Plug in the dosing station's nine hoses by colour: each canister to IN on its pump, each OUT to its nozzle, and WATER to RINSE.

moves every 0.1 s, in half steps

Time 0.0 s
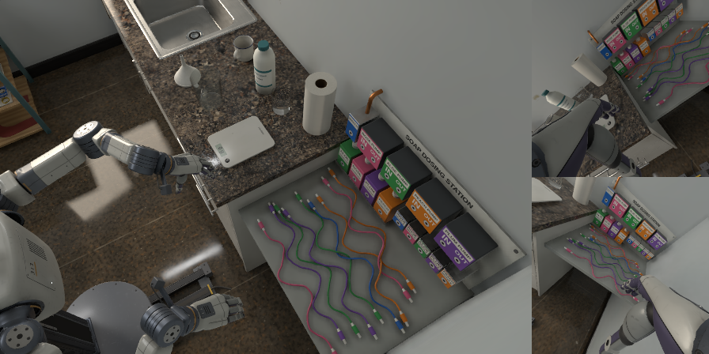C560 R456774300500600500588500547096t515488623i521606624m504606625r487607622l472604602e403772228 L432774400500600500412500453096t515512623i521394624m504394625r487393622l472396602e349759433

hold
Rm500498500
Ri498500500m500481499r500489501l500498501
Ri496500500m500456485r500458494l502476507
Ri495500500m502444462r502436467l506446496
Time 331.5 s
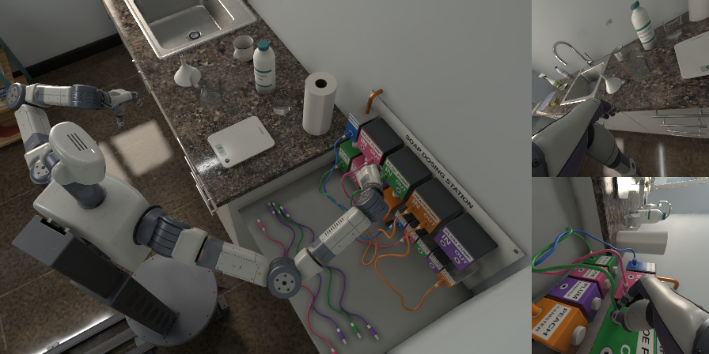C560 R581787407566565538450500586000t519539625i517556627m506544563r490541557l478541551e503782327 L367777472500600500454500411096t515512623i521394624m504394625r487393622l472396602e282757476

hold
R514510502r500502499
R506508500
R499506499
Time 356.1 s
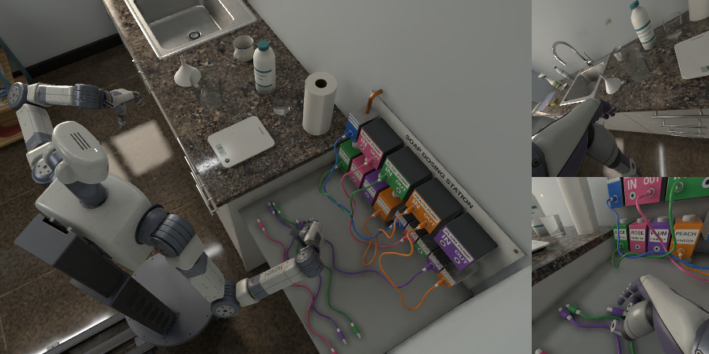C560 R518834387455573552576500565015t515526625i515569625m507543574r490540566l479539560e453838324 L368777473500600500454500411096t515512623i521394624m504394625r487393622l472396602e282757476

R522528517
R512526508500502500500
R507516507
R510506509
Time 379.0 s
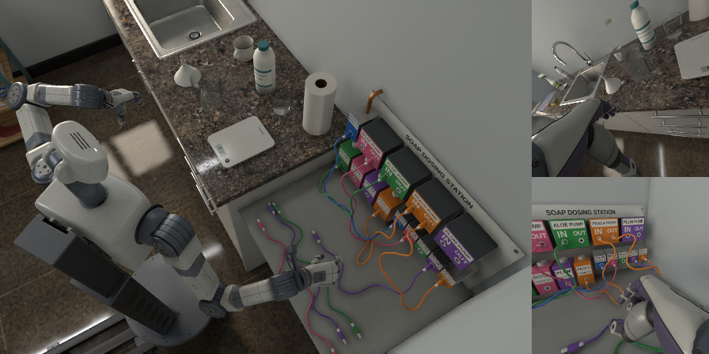C560 R538812350524574564597482485017t515525624i515570625m506543574r490540566l478539560e444840324 L368777473500600500454500411096t515512623i521394624m504394625r487393622l472396602e282757476

R438554552502444513500
R467550573501446517500
R489548590501448520500
R500548594498452520500
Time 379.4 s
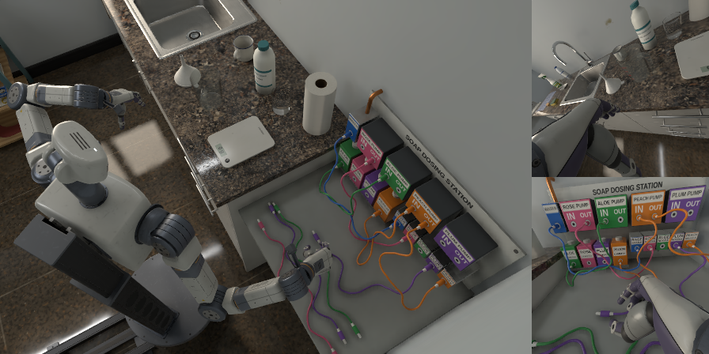C560 R529822364491574567597492522017t515525624i515570625m506543574r490540566l478539560e444839321 L368777473500600500454500411096t515512623i521394624m504394625r487393622l472396602e282757476

R504552579498460517500
R510558552499476510500
R511550526
R508528509500498500500
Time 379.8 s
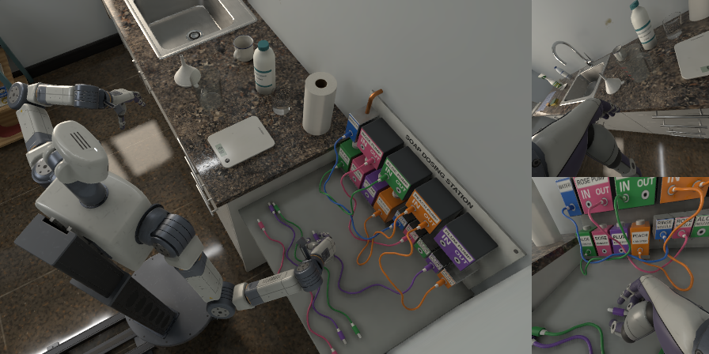C560 R530834376472572563592500540017t515525624i515570625m506543574r490540566l478539560e450838323 L368777473500600500454500411096t515512623i521394624m504394625r487393622l472396602e282757476

hold
hold
R500500500
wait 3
R510514504499498499500
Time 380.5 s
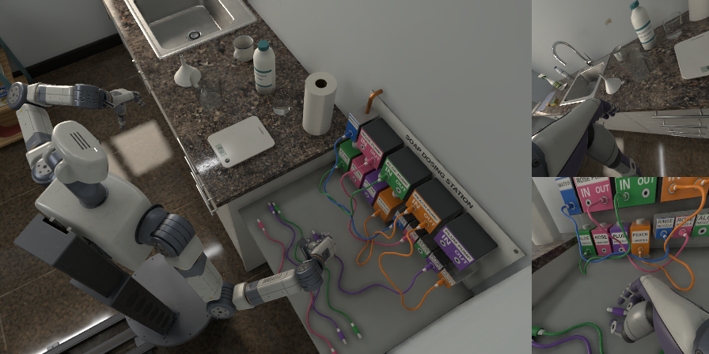C560 R530834376472573563592500540017t515525624i515570625m506543574r490540566l478539560e450838323 L368777473500600500454500411096t515512623i521394624m504394625r487393622l472396602e282757476

R517528508496494499500
R517534508
R512530505
R506522503
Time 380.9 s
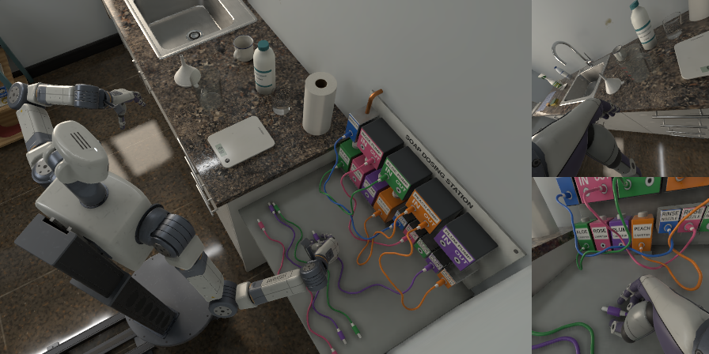C560 R533841377471574561590501543017t515525624i515570625m506543574r490540566l478539560e451838324 L368777473500600500454500411096t515512623i521394624m504394625r487393622l472396602e282757476

R501512501
R500506500
R500504500t500501500
Rt500502500i500498500
Rt500512497i501488497m500500498r500500498l501500498
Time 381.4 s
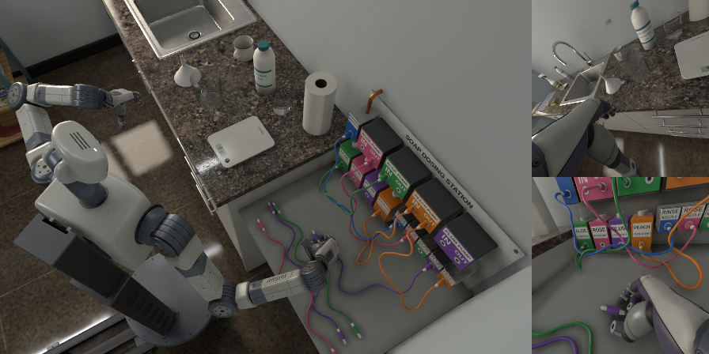C560 R533841377471574561590500543016t516525624i515569625m506543574r490540566l478539560e451838324 L368777473500600500454500411096t515512623i521394624m504394625r487393622l472396602e282757476

Rt502522493i503478493m500500497r500500497
Rt501523493i503477492m500500497l501501497
Rt500511497i501490497m500500497r500500497
Rt500502500i500498500m500500497r500500497l501501497
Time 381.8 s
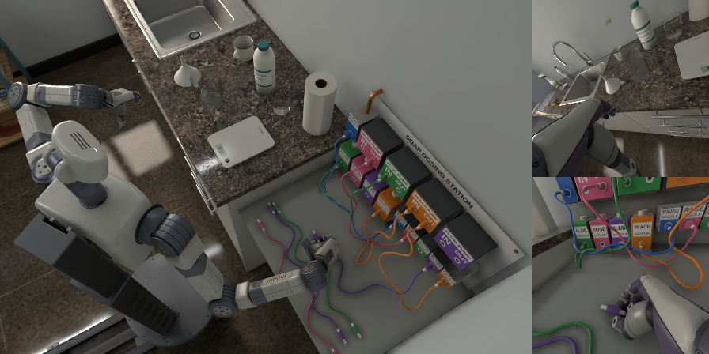C560 R533842377471574561590500543002t516534622i516560623m507544570r490541562l479540557e451838324 L368777473500600500454500411096t515512623i521394624m504394625r487393622l472396602e282757476

Rt499494502i499505502m500500497
Rt499495502i499504502m500500497r500501497l500500498
Rt499497501m500500499r500501500
Ri500501500m500500502r500500502l500500501
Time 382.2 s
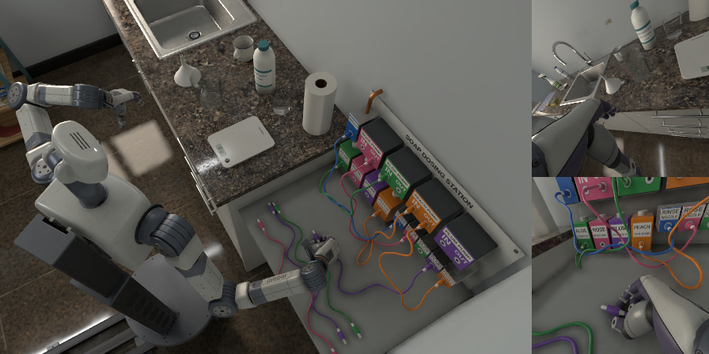C560 R533842377471574561590500543007t516531624i515562625m507544567r491541560l479540554e451838324 L368777473500600500454500411096t515512623i521394624m504394625r487393622l472396602e282757476

Rt499500500m500500503l500499503
Ri499500500m500500503r499500503
R499504501500504500500t499505499i500495499m500500502
R499504501501508499500t500511497i501488497m499500500r500500499l500500499
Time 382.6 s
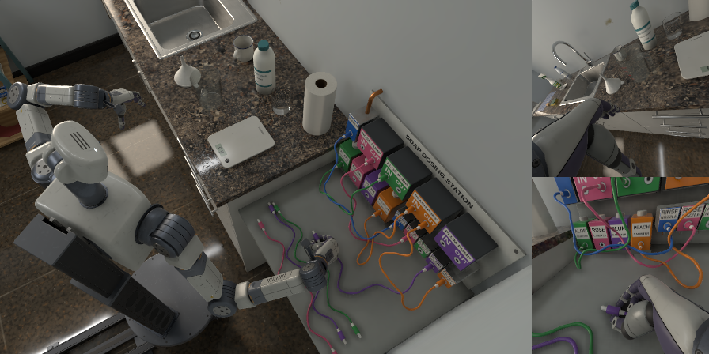C560 R533842377472574561591500541005t516532624i516561625m507543571r490541563l479539557e451838324 L368777473500600500454500411096t515512623i521394624m504394625r487393622l472396602e282757476

R499506501501508499500t501518494i503482494m500500497r500500497l501501498
R500506500500506500500t501517494
Ri503485494m500500497r500500497l501501498
Rm500500497r500501497l500500498
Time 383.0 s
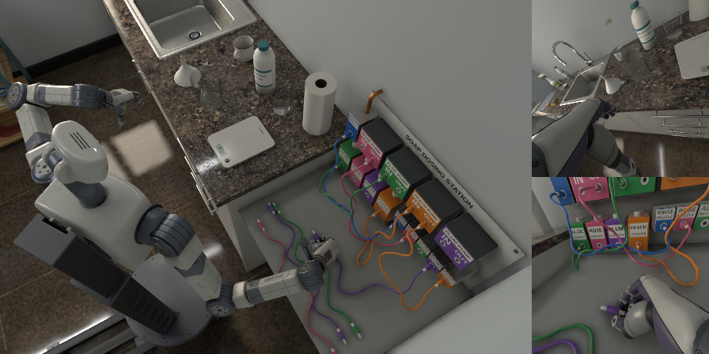C560 R533842377475574562592500538002t517534623i516559624m507543567r490541560l479540555e449839325 L368777473500600500454500411096t515512623i521394624m504394625r487393622l472396602e282757476

Rm500500497l500500498
Rt500517494i502485494m500500497r500501497l500500498
hold
Ri502484494m500501498l500501498
R500500503
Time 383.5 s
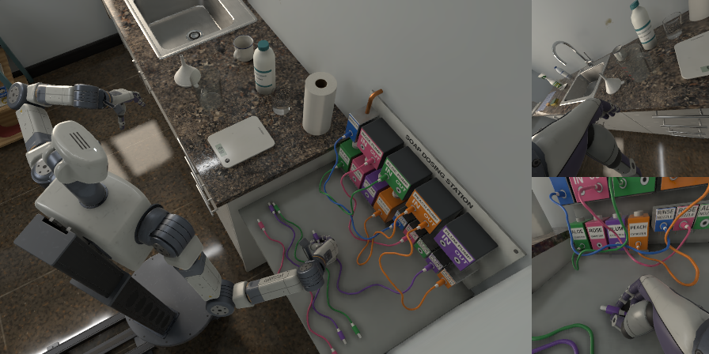C560 R533842377475574562593500538002t517534623i516559624m507544563r490542557l478541552e449839325 L368777473500600500454500411096t515512623i521394624m504394625r487393622l472396602e282757476

R500492503m500501499r499501499
R495486503
R485480502t500511497i501490497l500501499e496504504
R469484505t500506499i501494499r500501499
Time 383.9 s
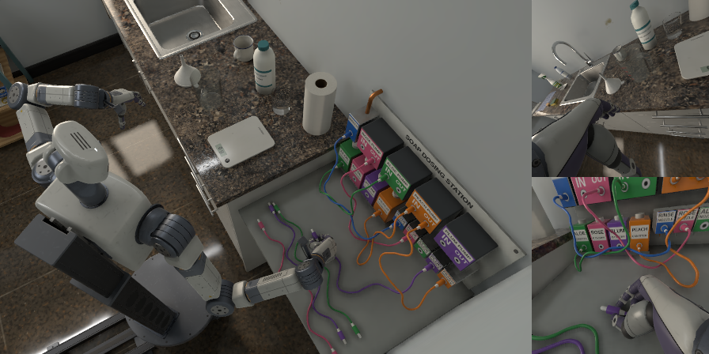C560 R531839377475574562593500538003t516534623i516560625m507545563r490543556l478542551e449839325 L368777473500600500454500411096t515512623i521394624m504394625r487393622l472396602e282757476

R452488508i501494498
R445496507
R448502507t500508498i501492497
R462504506i501492498
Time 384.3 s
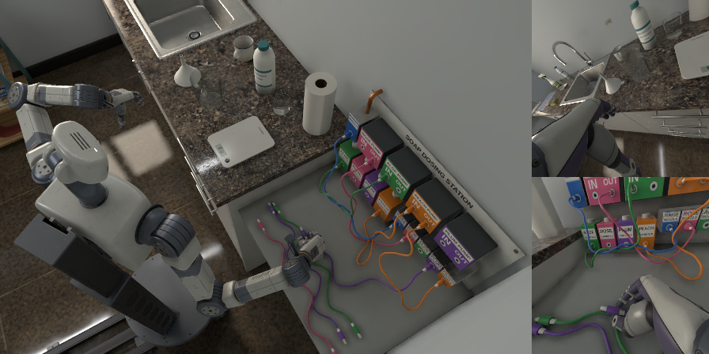C560 R521838379475574562593500538003t516534624i516560625m507545563r490543555l478542550e441841325 L368777473500600500454500411096t515512623i521394624m504394625r487393622l472396602e282757476

R479504505
R490504502t501508498
hold
hold
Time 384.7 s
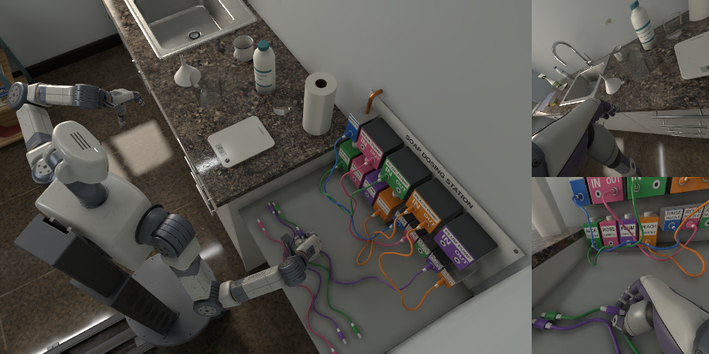C560 R519839380475574562593500538003t515534624i516560625m507545563r490543555l478542550e438842325 L368777473500600500454500411096t515512623i521394624m504394625r487393622l472396602e282757476

hold
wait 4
R500504500
R501506501
R500508500
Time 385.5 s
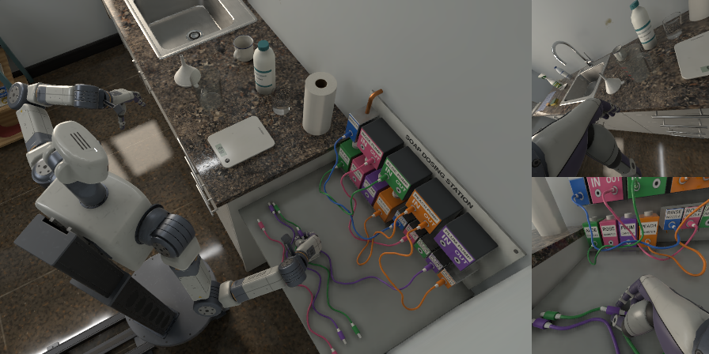C560 R519840380475574562593500538003t515534624i516560625m507545563r490543555l478542550e438842325 L368777473500600500454500411096t515512623i521394624m504394625r487393622l472396602e282757476

R500506500
R500506500
R500506500
Rt501508498i501490497
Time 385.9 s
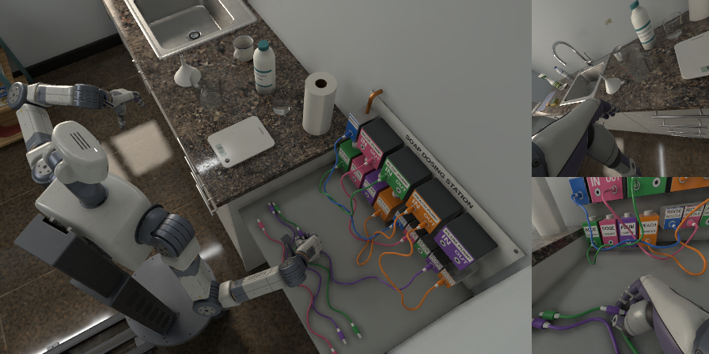C560 R519841380475574563593499538003t516534624i516560625m507545563r490543555l478542550e437842325 L368777473500600500454500411096t515512623i521394624m504394625r487393622l472396602e282757476

Rt502510497i502488496
Rt502512496i502486495
Rt502514495i503484494
Rt501516494i502483493
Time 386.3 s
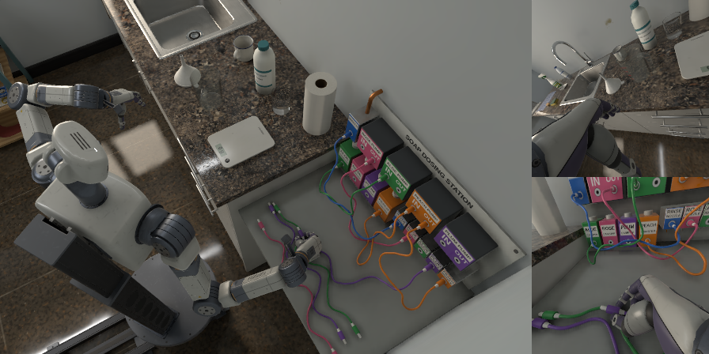C560 R519841380475574563593499538002t517535624i516560625m507545563r490543555l478542550e437842325 L368777473500600500454500411096t515512623i521394624m504394625r487393622l472396602e282757476

Rt501517494i503481493
hold
hold
R499474499
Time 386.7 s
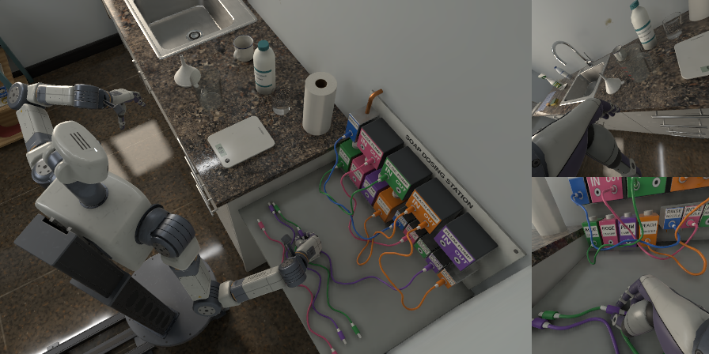C560 R519840380475574563593500538002t516535624i516560625m507545563r490543555l478542550e437842325 L368777473500600500454500411096t515512623i521394624m504394625r487393622l472396602e282757476

R501442496500502500500
R512420481495510493500t501514495i502484494
R525420460492520485500t501508498i501490497
R542438438486532477500t500506498i501492497e512492489
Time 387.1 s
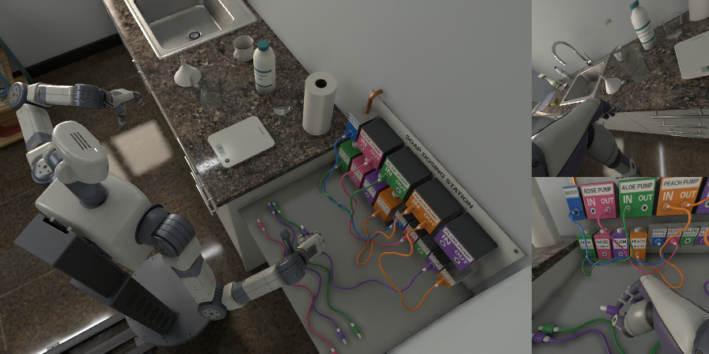C560 R523826374486578561596494529003t516534624i516560625m507545563r490543555l478542550e442840322 L368777473500600500454500411096t515512623i521394624m504394625r487393622l472396602e282757476

R555454423486544471500e498498496
R565460418488550471500t501509497i502491497e496502504
R572458419493552472500t501511497i502489497
R579450420497554476500t501513496i502488496
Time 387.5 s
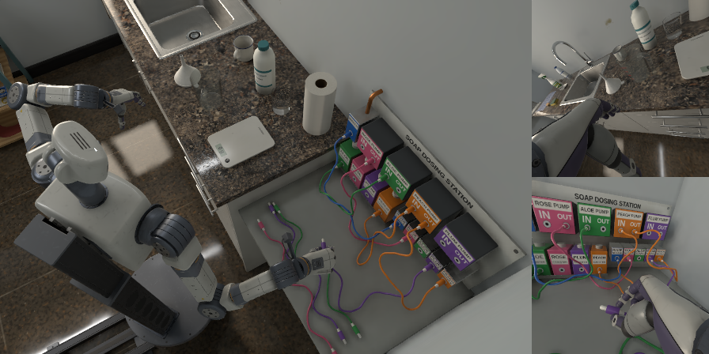C560 R537817357521582554597477496003t516534624i516560625m507545563r490543555l478542550e443840322 L368777473500600500454500411096t515512623i521394624m504394625r487393622l472396602e282757476

R584448424500556479500t501515495i502485495
R588444426505558483500t502516494i503483493
R594442428509558487500t502518494i503482493
R595444432514558494500
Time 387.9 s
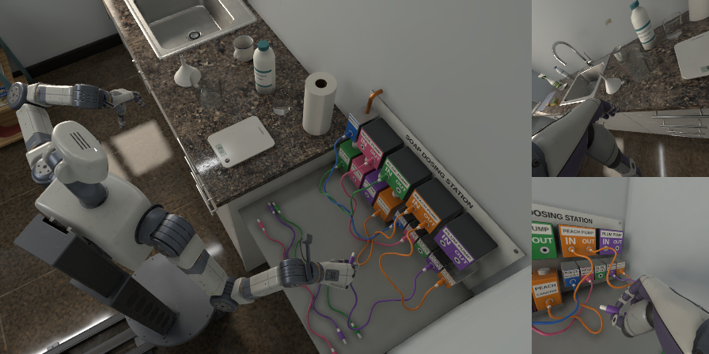C560 R556805341549576543585468458002t517535624i516559625m507545563r490543555l478542550e453839328 L368777473500600500454500411096t515512623i521394624m504394625r487393622l472396602e282757476

R598442435517558499500
R603440439517556508500
R606438442518552516500
R608434449520550523500
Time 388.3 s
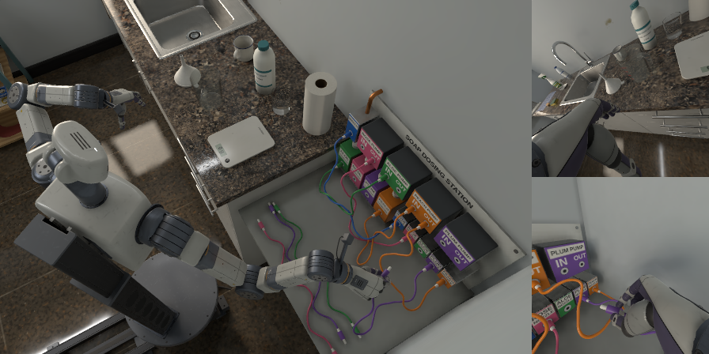C560 R577793328558575532565481426002t517535624i516559625m507545563r490543555l478542550e475828335 L368777473500600500454500411096t515512623i521394624m504394625r487393622l472396602e282757476

R608432457522546530500e626370497
R611448481516534527500
R618470506511522521500
R621498533505510512500
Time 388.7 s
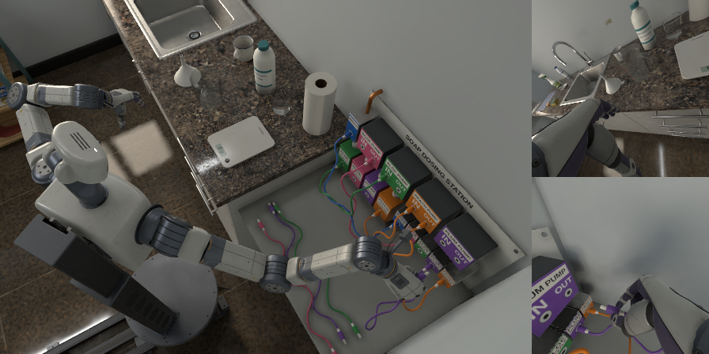C560 R600785326552581529550500413002t517535624i516559625m507545563r490543555l478542550e497803334 L368777473500600500454500411096t515512623i521394624m504394625r487393622l472396602e282757476

R616516547502504504500
R598518547
R576512538
R544504523
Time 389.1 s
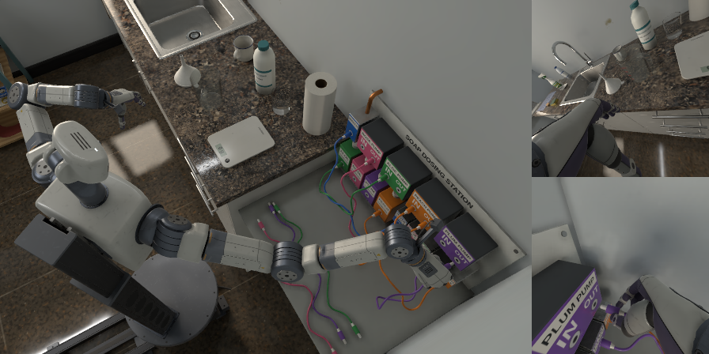C560 R618787333551581529549500413002t517535624i516559625m507545563r490543555l478542550e504785338 L368777473500600500454500411096t515512623i521394624m504394625r487393622l472396602e282757476

hold
R503500503t500515494i503485494
Rt499509497i501491497
Rt499507498i501492498
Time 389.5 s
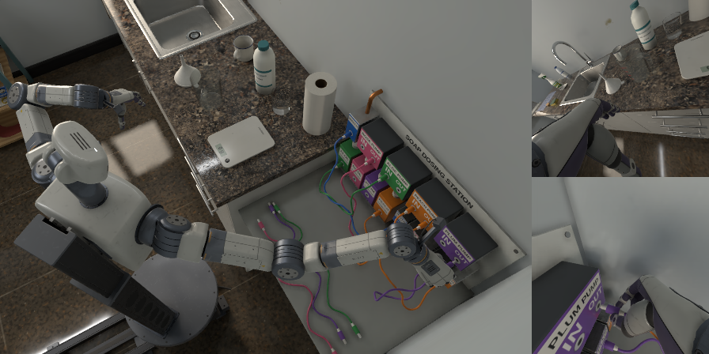C560 R619787334551581529549500413003t517534624i516560625m507545563r490543555l478542550e505783339 L368777473500600500454500411096t515512623i521394624m504394625r487393622l472396602e282757476

hold
hold
hold
hold
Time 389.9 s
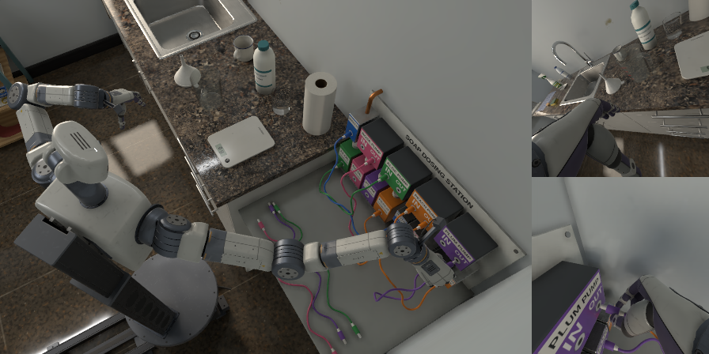C560 R619787334551581529549500413003t517534624i516560625m507545563r490543555l478542550e505783339 L368777473500600500454500411096t515512623i521394624m504394625r487393622l472396602e282757476

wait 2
R500502500
R501502501
R506500503
R509500505
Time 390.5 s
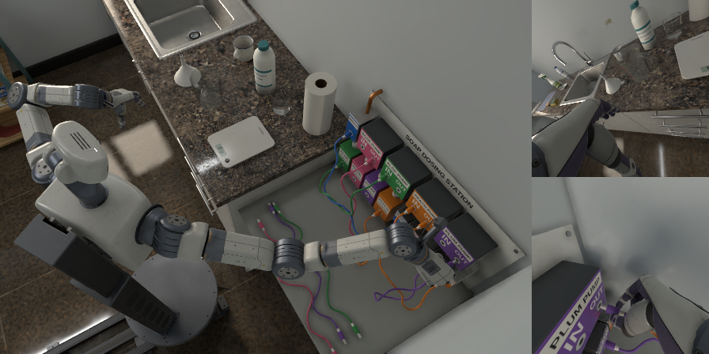C560 R620788334551581529549500413003t517534624i516560625m507545563r490543555l478542550e505782340 L368777473500600500454500411096t515512623i521394624m504394625r487393622l472396602e282757476

R509498505
hold
hold
hold
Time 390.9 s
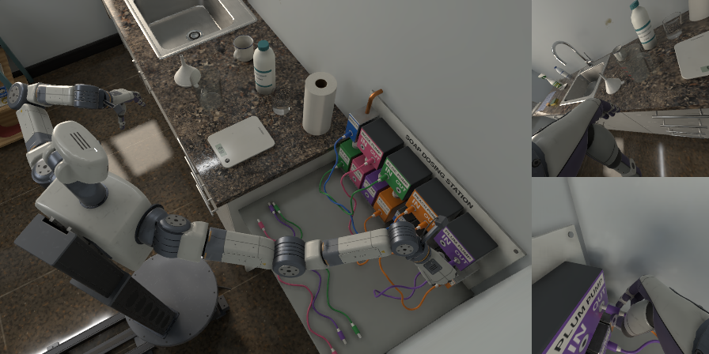C560 R620787335551581529549500413003t516534624i516560625m507545563r490543555l478542550e506781340 L368777473500600500454500411096t515512623i521394624m504394625r487393622l472396602e282757476

hold
hold
hold
hold
R503500503t499509497i502490496
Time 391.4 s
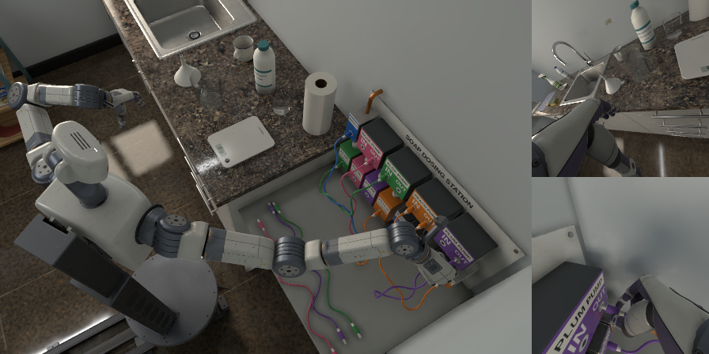C560 R620787335551581529549500413003t516534624i516560625m507545563r490543555l478542550e506781340 L368777473500600500454500411096t515512623i521394624m504394625r487393622l472396602e282757476

R504500504t499511497i502489496
R504500504t499512497i502488496
R505502507t500515495i502485495
R506502508t501517494i503482494
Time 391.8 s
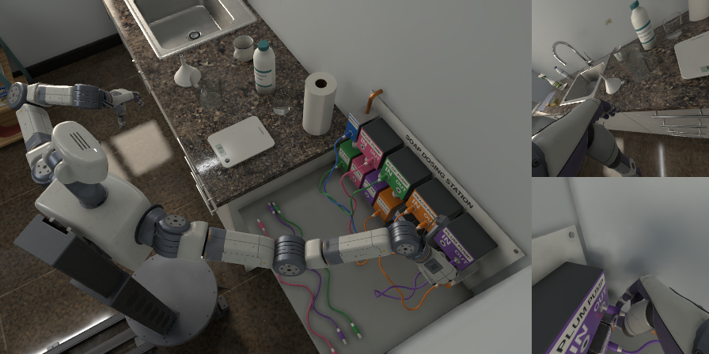C560 R621787335551581529549500413002t515535624i516560625m507545563r490543555l478542550e506780341 L368777473500600500454500411096t515512623i521394624m504394625r487393622l472396602e282757476

R508502509t503519493i504479492
R508502509t503521492i504477490
R508502509t504523490i505474488
R509504511t505524490
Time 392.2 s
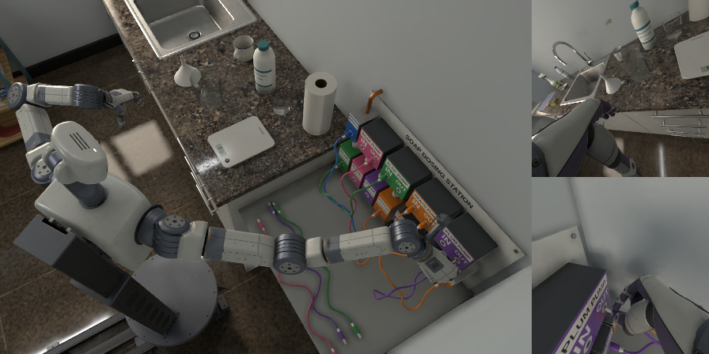C560 R622787336551581529549500413000t514540622i521552623m507545563r490543555l478542550e507778342 L367777472500600500454500411096t515512623i521394624m504394625r487393622l472396602e282757476

R507504507t504517493i499485493l500500501
Rt506517493i502485493
Rt504497503i499505503m500499512r500497511l501497509
Rt504498503i498504503
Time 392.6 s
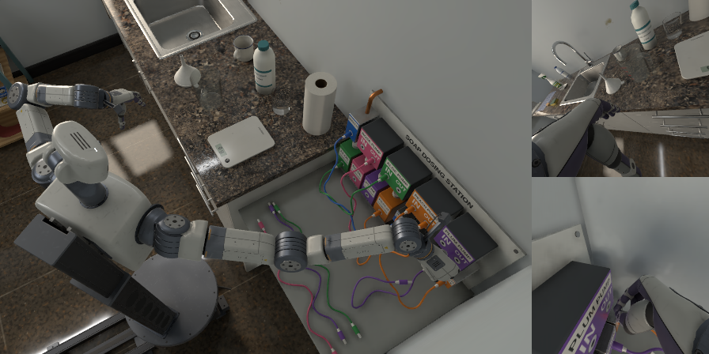C560 R623788337551581529549500413000t511543622i518551623m507544565r490542557l478541552e507777343 L368777473500600500454500411096t515512623i521394624m504394625r487393622l472396602e282757476

Ri498502502
Rt502502501i499498501
R500500500t502508497i501492497m500500499r500500499
Rt503519492i504482492m500500497r500500497l500500498
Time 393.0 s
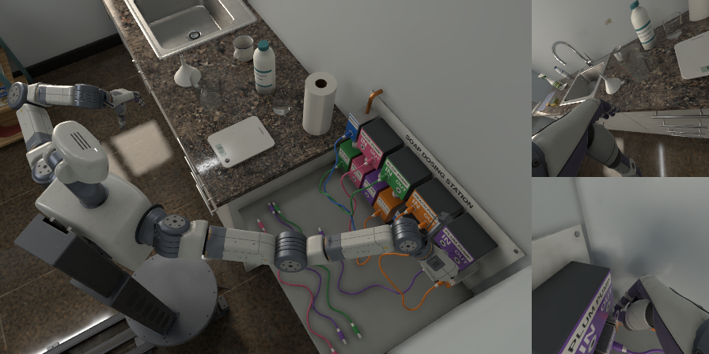C560 R623788337551581529549500413000t514541625i516553626m507544574r490540566l479539559e507777343 L368777473500600500454500411096t515512623i521394624m504394625r487393622l472396602e282757476

Rt504525489i505476488l501500497
Rt503515494i503485494m500500497r500500497l501501497
Rt502505498i501495498m500500497r500500497l501501497
Rt502502499i501498499m500500497r500500497
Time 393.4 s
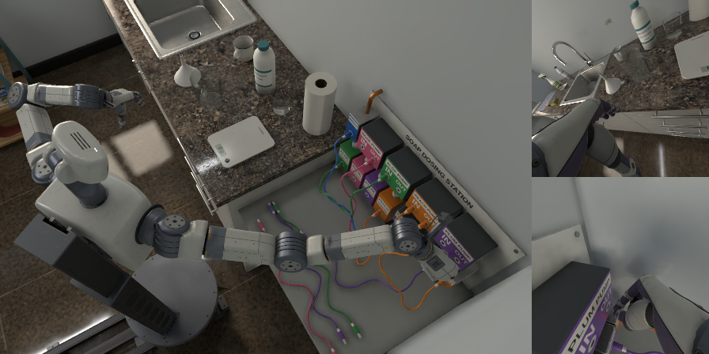C560 R623788337551581529549500413000t514543624i518552625m507544570r490540562l479540556e507777343 L368777473500600500454500411096t515512623i521394624m504394625r487393622l472396602e282757476

Rt501502499m500500497r500500497l500500498
R491496495t501501499i500499500l500500499
R469488483t501494500i499505501m500500501r500500502l500500501
R446484473t500485501i498513501m500500505r500500502l501498503
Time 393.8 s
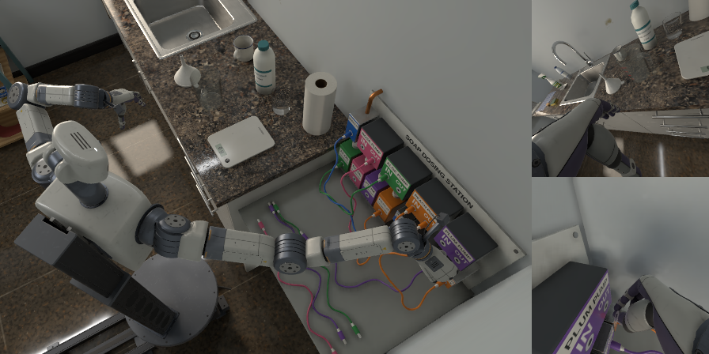C560 R620787336551581529549500413000t514541624i517554626m507544568r490540560l479540554e506780341 L368777473500600500454500411096t515512623i521394624m504394625r487393622l472396602e282757476

R425482470t500483500i498516500m500500506r500501505
R412486475500498500500t500487500l501499503
R404494481499494499500t500494500r500501503l500500502
R401504494497486495500r500500502
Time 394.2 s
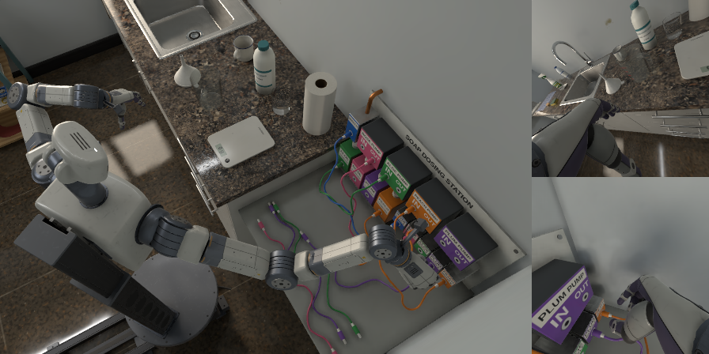C560 R606784332552580529550500413016t514525624i515569626m507544574r490541564l479538558e500796335 L368777473500600500454500411096t515512623i521394624m504394625r487393622l472396602e282757476

R398514509492478491500l500500501
R398526524489470485500t500501500
R395536540488460481500l500501501
R392544551486454477500
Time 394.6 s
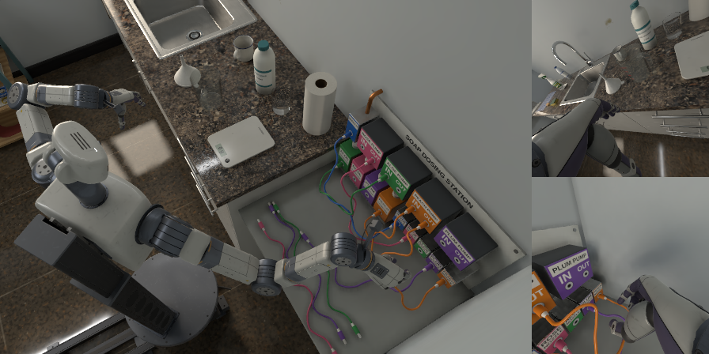C560 R583788336554577535566488426017t514525624i515570626m507544574r490541566l479539559e486817335 L368777473500600500454500411096t515512623i521394624m504394625r487393622l472396602e282757476

R394546556487450478500e398592492
R398552554491448484500e398576482
R405554549495446493500
R411560549499442501500
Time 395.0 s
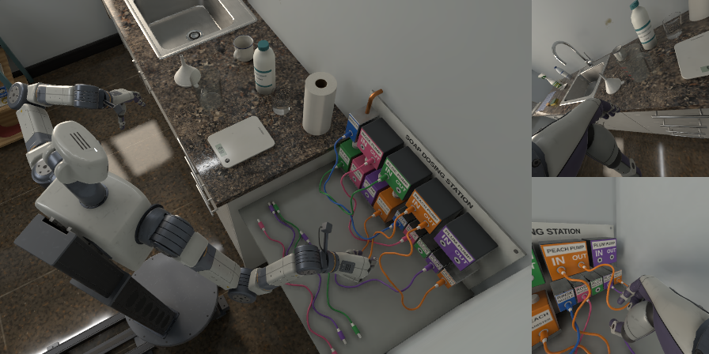C560 R565796346550574545583475450017t515525624i515570626m507544574r490541566l479539560e466834333 L368777473500600500454500411096t515512623i521394624m504394625r487393622l472396602e282757476

R415562547500442506500
R416564546500440508500
R418562544501442511500
R423558544501442511500
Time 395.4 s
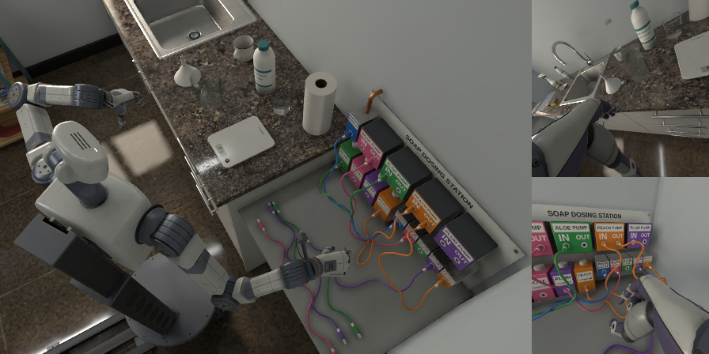C560 R544810357522576561597479491017t514525624i515570626m507544574r490541566l479539560e453839328 L368777473500600500454500411096t515512623i521394624m504394625r487393622l472396602e282757476

R427554545501442514500
R435550546502442518500
R439546547503444521500
R443544546501446520500
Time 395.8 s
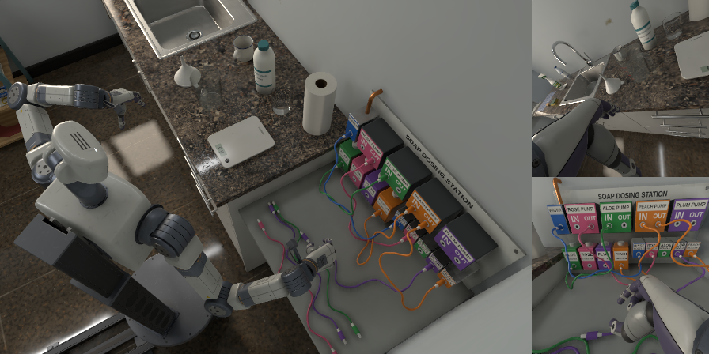C560 R530820366489576564595490529017t514525624i515570626m507544574r490541566l479539560e449839324 L368777473500600500454500411096t515512623i521394624m504394625r487393622l472396602e282757476

R446542546501448520500
R458548538502456515500
R482558529501472511500
R498554520500486506500
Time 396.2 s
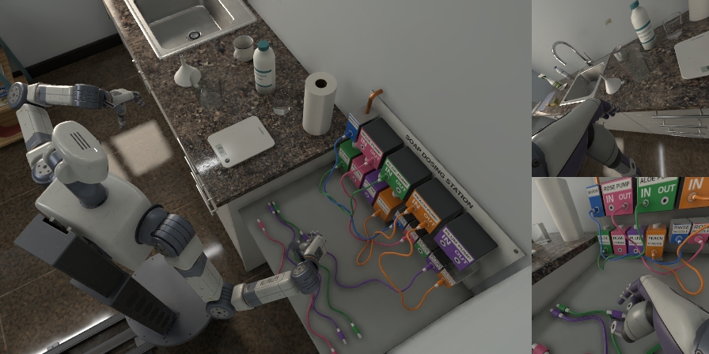C560 R520830374462573557583499556017t514525624i515570626m507544574r490541566l479539560e450838323 L368777473500600500454500411096t515512623i521394624m504394625r487393622l472396602e282757476

R502530510
R500510503
hold
hold
